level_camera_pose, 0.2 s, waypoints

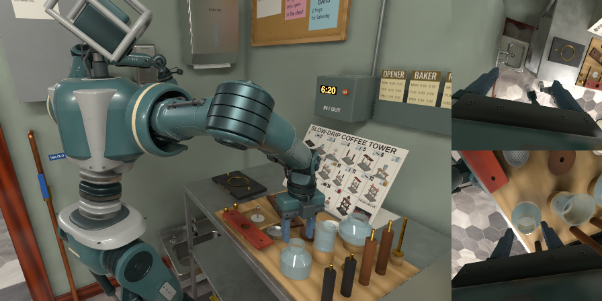R 176 446 589, 0 100 1, 97 0 24, 56. L -237 218 1282, 29 95 8, 50 -8 -86, 110. Base. Camera 566, -1 33 94, 100 2 0
R544611397500600501597500524056 L441554571529595508550492414110 B500500500

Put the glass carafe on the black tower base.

R544618397500600501597500525056
